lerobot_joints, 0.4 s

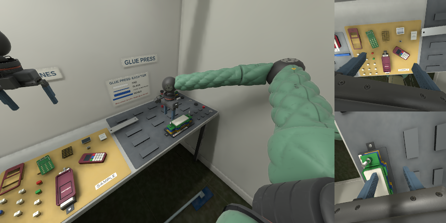R joints 107 56 -112 118 95 -79 -48, 676 -269 103, 0 0 -100, 95 31 0, 60. L joints 109 59 -90 113 106 -101 56, 677 299 321, 0 0 -100, 0 -100 0, 110. Torso joints 578. Base. Camera 142 -33 551, 75 -31 -59, -38 -92 0
{"right_j1.pos": 107.3, "right_j2.pos": 56.3, "right_j3.pos": -112.1, "right_j4.pos": 118.3, "right_j5.pos": 94.7, "right_j6.pos": -78.7, "right_j7.pos": -48.2, "right_grip.pos": 55, "left_j1.pos": 109.0, "left_j2.pos": 58.6, "left_j3.pos": -89.5, "left_j4.pos": 113.2, "left_j5.pos": 105.6, "left_j6.pos": -101.2, "left_j7.pos": 56.2, "left_grip.pos": 100, "t1.pos": 578.4, "forward.pos": 0.0, "left.pos": 0.0, "turn_left.pos": 0.0}

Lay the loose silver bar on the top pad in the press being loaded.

{"right_j1.pos": 104.6, "right_j2.pos": 44.6, "right_j3.pos": -110.7, "right_j4.pos": 112.1, "right_j5.pos": 95.2, "right_j6.pos": -76.6, "right_j7.pos": -43.5, "right_grip.pos": 55, "left_j1.pos": 109.1, "left_j2.pos": 58.7, "left_j3.pos": -89.5, "left_j4.pos": 113.4, "left_j5.pos": 105.6, "left_j6.pos": -101.2, "left_j7.pos": 56.3, "left_grip.pos": 100, "t1.pos": 578.7, "forward.pos": 0.0, "left.pos": 0.0, "turn_left.pos": 0.0}
